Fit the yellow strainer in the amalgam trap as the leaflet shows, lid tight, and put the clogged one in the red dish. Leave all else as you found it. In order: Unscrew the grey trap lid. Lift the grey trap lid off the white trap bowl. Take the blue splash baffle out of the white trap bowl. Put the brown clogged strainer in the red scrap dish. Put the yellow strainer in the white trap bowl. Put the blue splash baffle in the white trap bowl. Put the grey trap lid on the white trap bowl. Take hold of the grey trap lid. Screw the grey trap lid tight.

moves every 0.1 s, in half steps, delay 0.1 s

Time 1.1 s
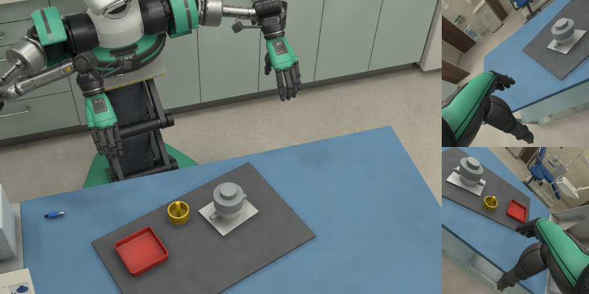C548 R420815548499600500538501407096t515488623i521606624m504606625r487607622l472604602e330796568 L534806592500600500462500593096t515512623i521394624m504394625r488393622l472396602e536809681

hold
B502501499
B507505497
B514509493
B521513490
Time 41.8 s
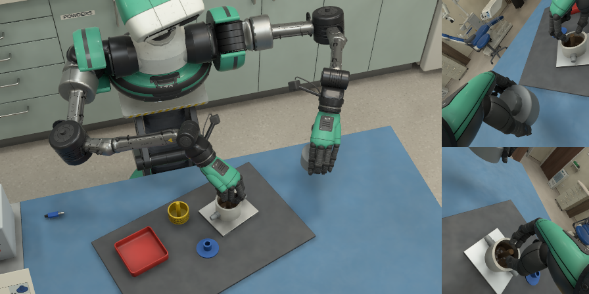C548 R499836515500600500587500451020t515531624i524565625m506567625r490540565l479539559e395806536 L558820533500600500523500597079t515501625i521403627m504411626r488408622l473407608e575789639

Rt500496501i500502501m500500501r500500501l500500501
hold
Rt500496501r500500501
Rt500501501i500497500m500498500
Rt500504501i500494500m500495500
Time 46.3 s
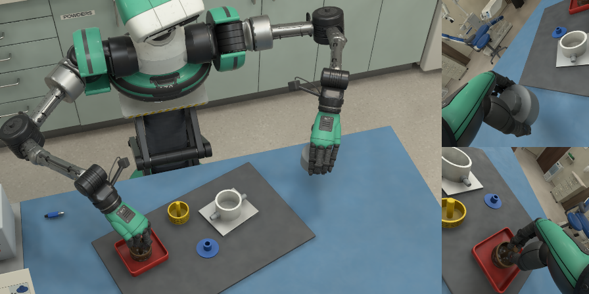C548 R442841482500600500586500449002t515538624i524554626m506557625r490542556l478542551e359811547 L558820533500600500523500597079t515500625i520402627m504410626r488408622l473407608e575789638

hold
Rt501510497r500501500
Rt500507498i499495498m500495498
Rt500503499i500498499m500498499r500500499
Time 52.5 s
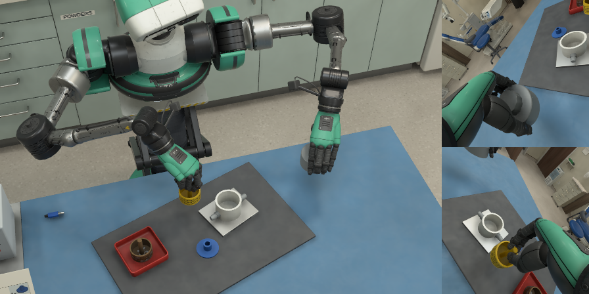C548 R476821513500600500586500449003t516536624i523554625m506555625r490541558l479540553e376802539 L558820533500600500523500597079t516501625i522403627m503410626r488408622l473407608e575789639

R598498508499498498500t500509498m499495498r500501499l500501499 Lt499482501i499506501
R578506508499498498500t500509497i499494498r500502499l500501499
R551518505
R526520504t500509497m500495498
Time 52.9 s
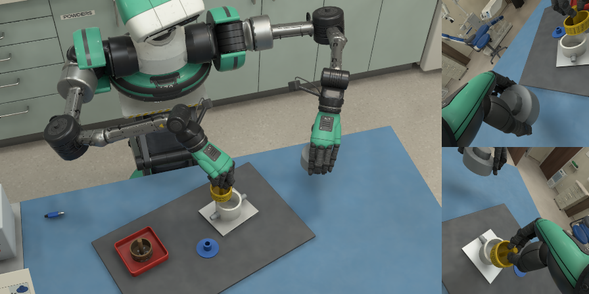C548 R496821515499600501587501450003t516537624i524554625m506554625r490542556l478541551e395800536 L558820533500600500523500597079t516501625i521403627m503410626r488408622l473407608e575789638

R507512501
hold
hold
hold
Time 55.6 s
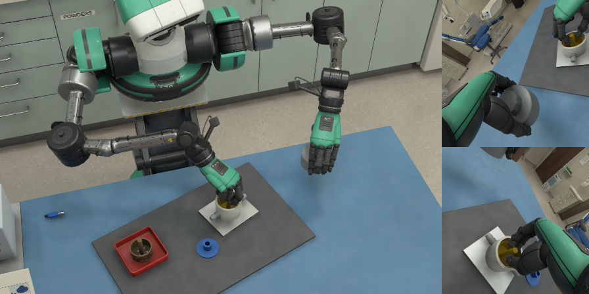C548 R499839515501600492587495451019t516529624i524563626m506563625r490542558l478541552e393808537 L558820533500600500523500597079t515501625i521403627m504411626r488408622l473407608e575789638

Rr500500504
Rr500500504l500500503
Rr500500502l500500502
R500488500503500501500r500500502l500500502
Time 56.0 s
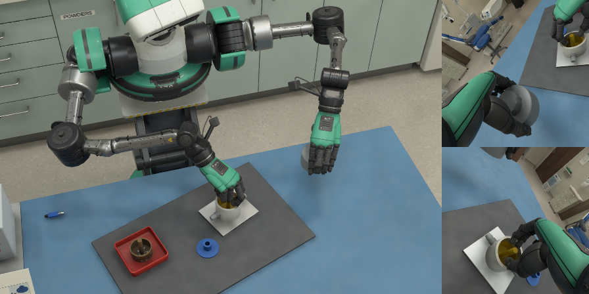C548 R499839515501600492587495451028t516526624i524568626m506569625r490541563l478540558e393808537 L558820533500600500523500597079t515501625i521403627m504411626r488408622l473407608e575789638

R500468500505500502500m501500500
R495452489509500500500r500499501
R487446471511498500500r500499501
R474458448509498500500r500499501
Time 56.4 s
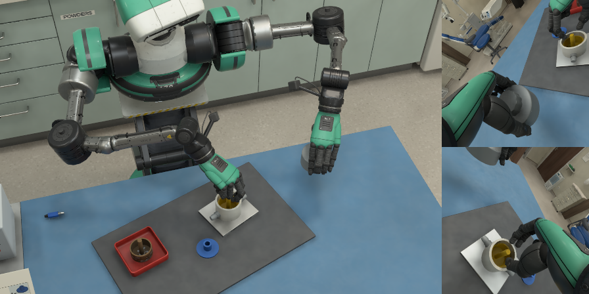C548 R498831513501600497587498450028t515525624i524568626m507569625r490541565l478539559e395805536 L558820534500600500523500597079t515501625i521403627m504411626r488408622l473407608e575789639

R465480428
R459498415
R458506412e489494500
R462518421
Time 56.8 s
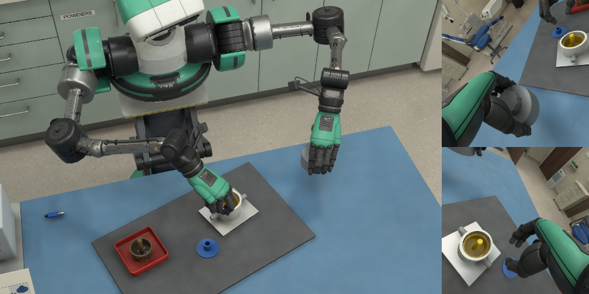C548 R491828498500600500587500451028t515525624i524568626m507569625r490540566l478539559e393803536 L558820533500600500523500597079t515501625i521403627m504411626r488408622l473407608e575789639

R469540437
R480556461
R491552480
R498536495
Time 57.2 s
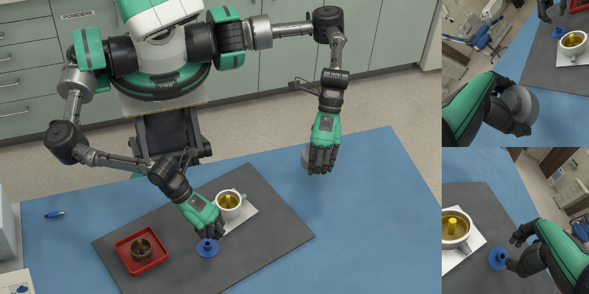C548 R485837486500600500587500451028t515525624i524568626m507569625r490540566l478539559e392806537 L558820533500600500523500597079t515501625i521403627m504411626r488408622l473407608e575788639

Lt501481502i498505501m501506500
hold
hold
R500500500 Li499506501m501508499
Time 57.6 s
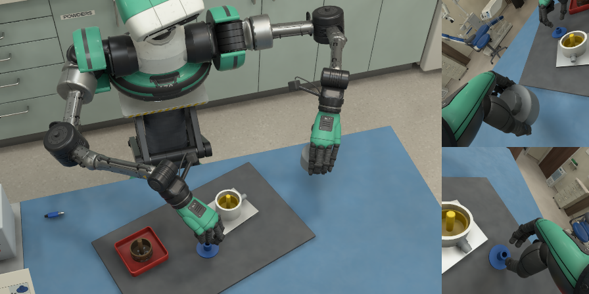C548 R485840486500600500587500451028t515525624i524568626m507569625r490540566l478539559e391808537 L558820533500600500523500597079t515500625i520402627m504410626r488408622l473407608e575788639

R500508500t500499501
R499522503
R499532503
R498532501
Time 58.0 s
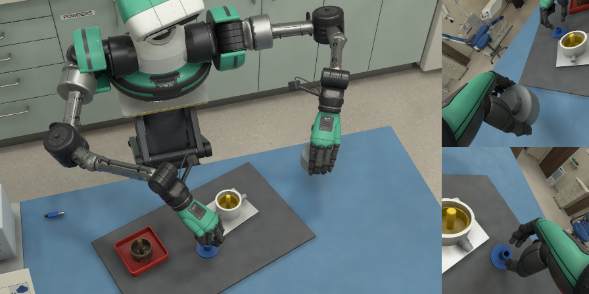C548 R485843486500600500587500451029t515524625i524568626m507569625r490540566l478539559e391809537 L558820533500600500523500597080t516501625i520402627m504410626r488408622l473407608e575788639

R500530500
R500526500
R500518500
hold
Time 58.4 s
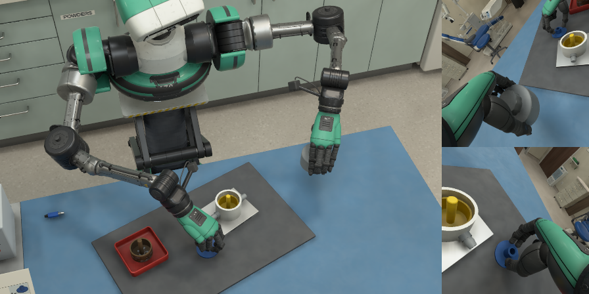C548 R485849486500600500587500451029t515524625i524568626m507569625r490540566l478539559e391812538 L558820533500600500523500597080t516501625i520402627m504410626r488408622l473407608e575788639

Lt499482501i500507501
hold
R501500502
Rt500507500i500494500m500495500
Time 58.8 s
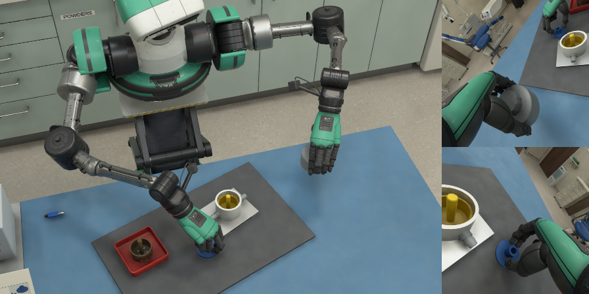C548 R485850486500600500587500451029t515524625i524568626m507569625r490540566l478539559e390813538 L558820533500600500523500597080t515501625i521403627m504410626r488408622l473407608e575788639

hold
Rt500507500i499493500m500494500
Rt500506500i499493500m500494500
Rt500501500i500493500m500497500
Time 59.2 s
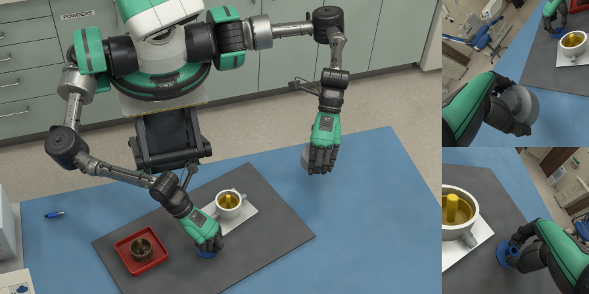C548 R485850486500600500587500451017t515531625i524562626m507563626r490540566l478539559e391813538 L558820533500600500523500597079t515501625i521403627m504410626r488408622l473407608e575788639

Rt500506498i500497499m499498499
Rt501514495i499496497m499496497r500500498l501500498
Rt502520493i498494496m499493496r500500497
R498486501i498492497m500492497r500500497l501500497
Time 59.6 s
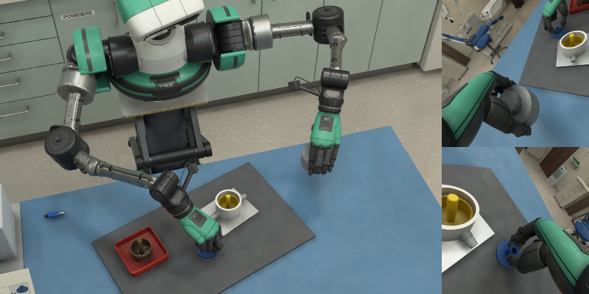C548 R485850486500600500587500451013t515533624i524560626m506562625r490540565l479539558e391813538 L558820533500600500523500597079t515501625i521403627m504410626r488408622l473407608e575788639

R498462501i498490497m500491497r500500497
R500436500t501516495r500500497l500500498e503466492 Lt501482501m500507499
R501416502501500502500m500491496r500500497l500500498
R507410516r500500497l500500498
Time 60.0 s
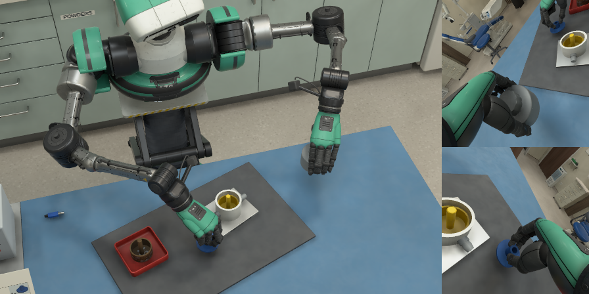C548 R485841486500600500587500451013t515534624i524560625m506562625r490540561l479540555e391809537 L558820533500600500523500597079t515501625i521403627m504411626r488408622l473407608e575789639

R518416540500500500500
R529442564i498491497m500492497r500501498l500501498
R539472581
R543494590
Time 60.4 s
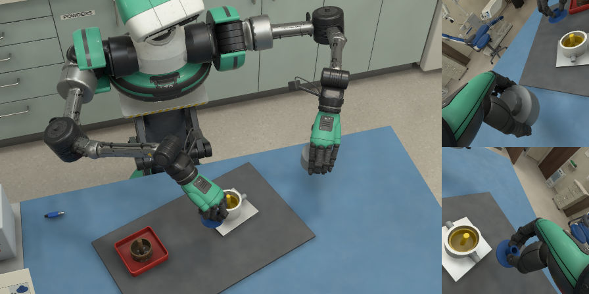C548 R490826496500600500587500451013t515533624i524560625m506562625r490540558l479540553e393802536 L558820533500600500523500597079t515501625i521403627m504411626r488408622l473407608e575789639

R543500590r499501499l500501499e515494500
R536506574
R523516551
R512518527r500501499l500501499
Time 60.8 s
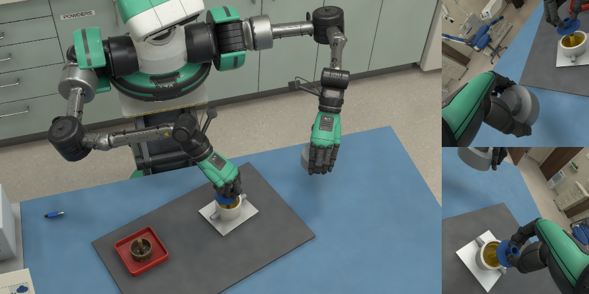C548 R498827513500600500587500451013t515533624i524560625m506562625r490541557l478541552e395802536 L558820534500600500523500597079t515501625i521403627m504411626r488408622l473407608e575789639

R504510509
hold
hold
hold
R498502501499500498500
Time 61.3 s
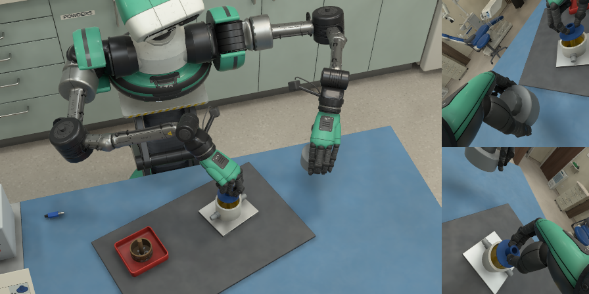C548 R499829515500600500587500451013t515533624i524560625m506562625r490542556l478542551e396803536 L558820533500600500523500597079t515501625i521403627m504411626r488408622l473407608e575789639

R498506501497500497500
R498512501
R499514503
R501516502
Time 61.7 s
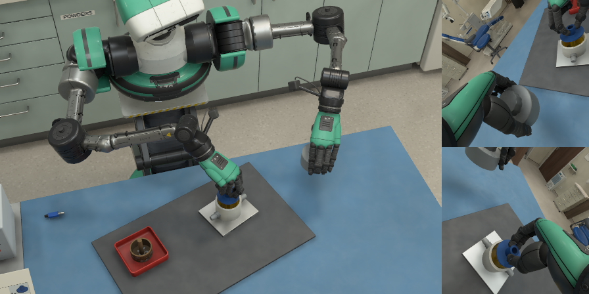C548 R499831515501600499587498451013t515533624i524560625m506562625r490542556l478542551e395804536 L558820533500600500523500597079t515501625i521403627m504411626r488408622l473407608e575789639

R501516502
R498516501
R498516501
R500516500
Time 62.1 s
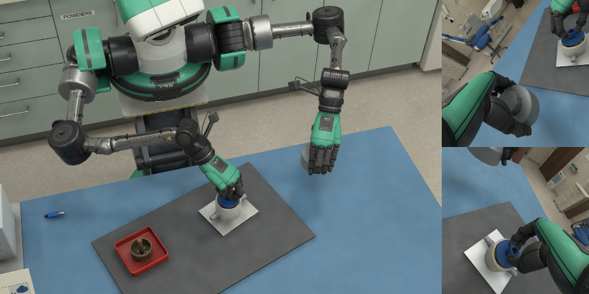C548 R499834515501600499587498451013t515533624i524560625m506562625r490542556l478542551e394806536 L558820533500600500523500597079t515501625i521403627m504411626r488408622l473407608e575789639

R500516500
R500518500
R501520502
R498512501
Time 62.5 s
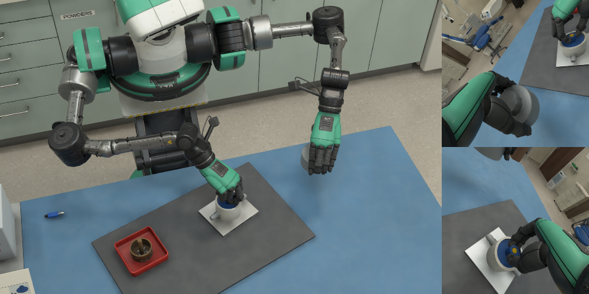C548 R499838515501600499587498451013t515533624i524560625m506562625r490542556l478542551e394808537 L558820533500600500523500597079t515501625i521403627m504411626r488408622l473407608e575789639

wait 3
Rt501508498i499495499m500496499
Rt500501500i500500501m500499500
Rt500499500i500501500m500501500
R500502500t500499500i500501500m500502500
Rt500498499i500502499m500502499
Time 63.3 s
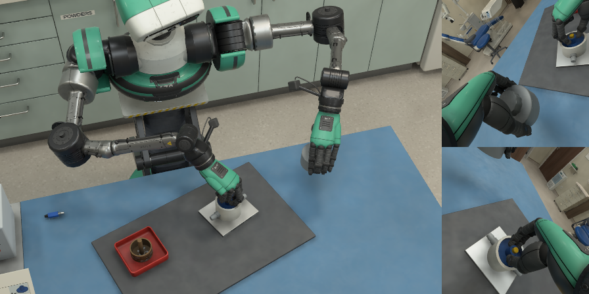C548 R499839515501600499587498451016t515531625i524561626m506563626r490542556l478542551e394808537 L558820533500600500523500597079t515501625i521403627m504411626r488408622l473407608e575789639

Rt500498500i500503500m500503500
Rt500494500i500507499m500506500r500500503l501498502
Rm500504500r500499504l500499502
Ri500503500m500501500r500497504l500499504
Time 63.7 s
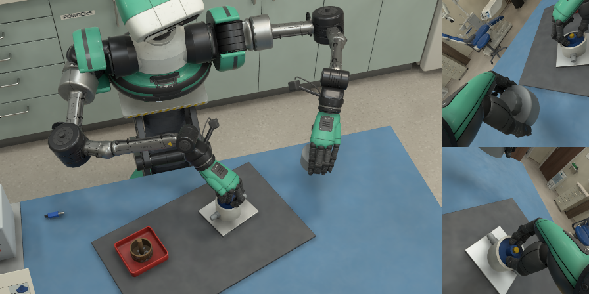C548 R499840515501600499587498451025t515527625i524567625m506568625r490542558l478541552e394809537 L558820533500600500523500597079t515501625i521403627m504411626r488408622l473407608e575789639

Rt500499500r500499505l500499503
R500486500r500500504l501498504
R501464502r500501503
R490440502501500502500r500500502l501499503
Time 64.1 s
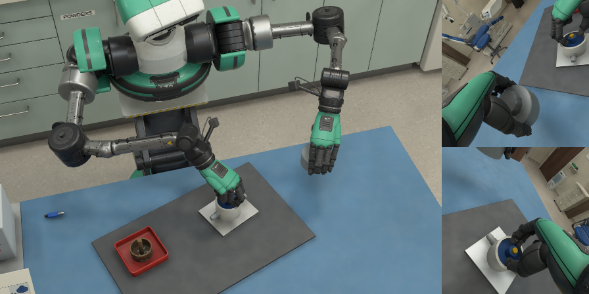C548 R499838515501600499587498451028t515525625i524568626m506568625r490540563l478539557e394808537 L558820533500600500523500597079t515501625i521403627m504411626r488408622l473407608e575789639

R473424503503500503500r500500502e488460497
R447432504503498501500e464466499
R420458508l500500501e432486505
R401480510500496500500 L490500498499492498500
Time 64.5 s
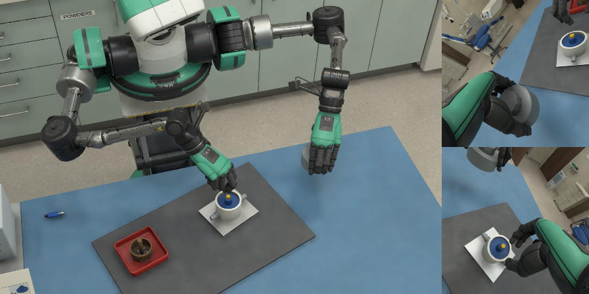C548 R491824516500600500587500451028t515525625i524568626m506568625r490540566l479539559e391802536 L558820533500600500523500597079t515501625i521403627m504411626r488408622l473407608e575788639

R396486508 L474500492500478500500
R396488508501496502500 L455502488502460499500
R395488510501496502500 L439504482502442499500
R395490510501496502500 L426504477500428500500
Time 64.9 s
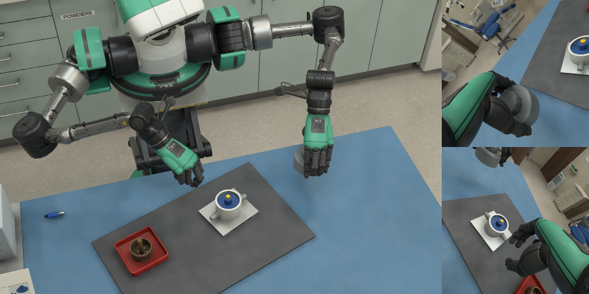C548 R469821518500600499589499454028t515525625i524568626m506568625r490540566l479539560e371803540 L551821531500600501501499600079t515501625i521403627m504411626r488408622l473407608e575787637

R399488509501496502500 L418504474500418500500
R400488508503496501500e418492551 L411506473500414500500
R402490507503496501500 L407508470500412500500
R411490507501496502500 L409508469502410499500
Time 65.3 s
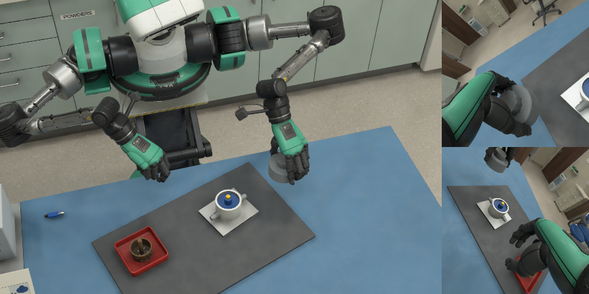C548 R448818520500600500590499456028t515525625i524568626m506568625r490540566l479539560e352803550 L534822526500600500444500583079t515501625i521403627m504411626r488408622l473407608e571776621

R430492505 L407506470503408501500e397436365
R453494504 L407506470500408500500e382450376
R479498503 L410506471500410500500e374474386
L415510473500414500500e376492405
